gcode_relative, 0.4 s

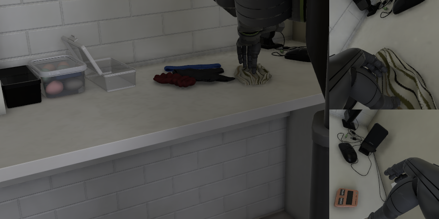R 570 51 250, 0 0 -100, 100 0 0, 81, tips 13 -10 103, 18 89 104, 3 90 105, -11 90 102, -24 88 86. L 576 311 25, 0 0 -100, -98 -21 0, 47, tips 13 -11 105, 18 -70 106, 3 -70 105, -10 -71 102, -23 -72 92. Camera -746 91 374, 88 34 -33, 33 -94 -6

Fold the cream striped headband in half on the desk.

T1 G91 G1 X-0.3 Y-0.2 Z0.2
T2 G91 G1 X0.0 Y-0.1 Z-5.5 A0.0 B0.0 C0.0 S50.2
